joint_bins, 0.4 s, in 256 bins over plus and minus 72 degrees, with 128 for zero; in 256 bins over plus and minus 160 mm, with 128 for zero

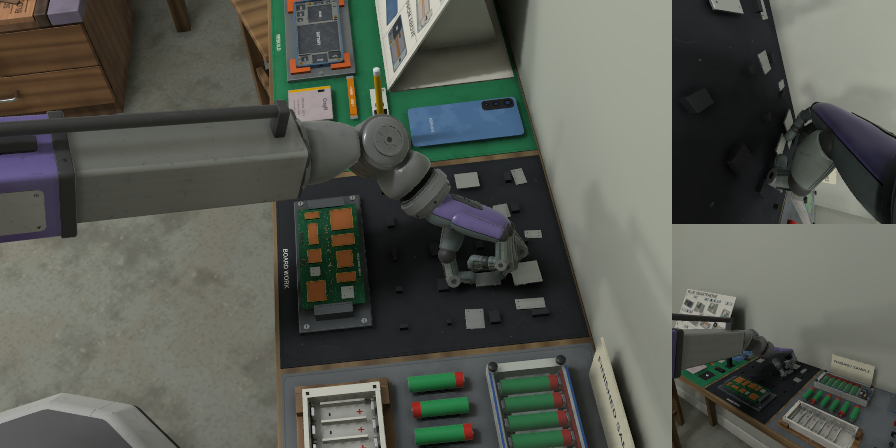R joints -2 71 228 -57 -49 32, 814 -114 6, -10 -61 -79, 98 -21 4, 8, tips 18 28 104, 18 66 105, 6 36 85, -8 31 76, -18 32 69. Torso joints 698. Base. Camera 553 -608 908, 10 58 -81, 95 -30 -10

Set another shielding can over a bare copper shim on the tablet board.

128 129 126 129 128 127 0 128 129 129 128 128 128 128 126 124 128 127 125 129 128 125 128 128 128 128
